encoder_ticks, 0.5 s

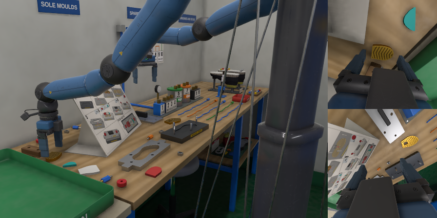R joints -24 60 33 0 -92 25, 673 51 246, 0 0 -100, -2 -100 0, 94. L joints 37 34 44 0 -78 -166, 509 538 40, -1 0 -100, -77 64 1, 88. Torso joints 831. Base. Camera -564 667 477, 83 -49 -27, -51 -86 1
1772,2726,2421,2047,996,2335,94,2467,2435,2550,2044,1158,156,88,831,0,0,2048

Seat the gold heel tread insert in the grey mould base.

1772,2727,2419,2047,997,2335,94,2470,2459,2470,2050,1211,151,88,831,0,0,2048
